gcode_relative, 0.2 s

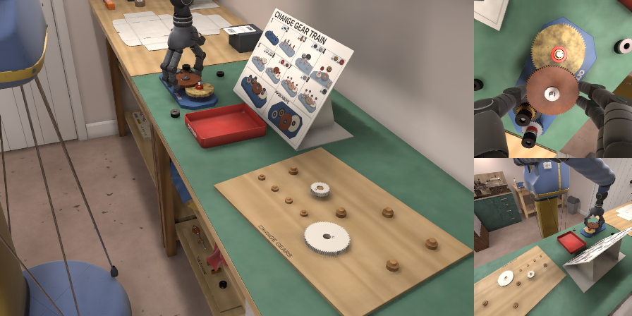R 560 207 919, -1 1 -100, -83 -56 0, 92, tips 0 -60 177, 15 55 178, -15 55 178. Base. Camera 317 -1288 1571, 23 81 -54, 96 -27 1

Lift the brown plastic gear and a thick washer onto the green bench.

G91 G1 X-0.8 Y0.3 Z1.1 A0.0 B0.0 C0.0 S76.2
M100 (thumb) 0.0 3.3 -0.4
M100 (index) 0.0 -3.1 -0.5
M100 (middle) 0.0 -3.6 -0.5
